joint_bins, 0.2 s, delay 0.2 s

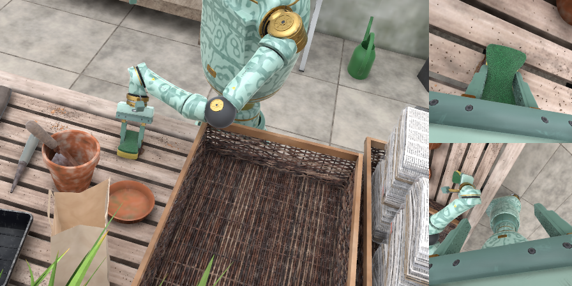R joints 139 17 -100 81 -95 122 -158, 471 -62 437, 0 0 -100, 0 -100 0, 110. L joints 66 20 -81 91 79 -130 -12, 525 146 26, 30 41 -86, 81 -59 1, 42. Torso joints 280. Camera 1096 1272 1217, -46 -58 -67, -85 51 15

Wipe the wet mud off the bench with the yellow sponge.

128 128 128 128 128 128 128 255 130 121 129 117 126 131 122 93 128
